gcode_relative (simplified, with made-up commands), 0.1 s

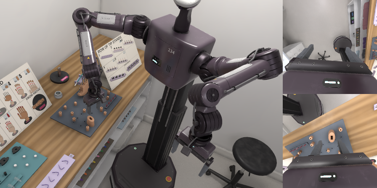R 358 -228 973, 0 0 -100, 100 0 0, 53. L 472 412 1325, 0 0 -100, 0 -100 0, 110. Base. Camera 1032 569 2064, -60 -44 -66, -69 71 15

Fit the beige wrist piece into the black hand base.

T1 G91 G1 X2.5 Y-3.5 Z-11.5 A0.2 B-0.1 C-1.3 S52.5
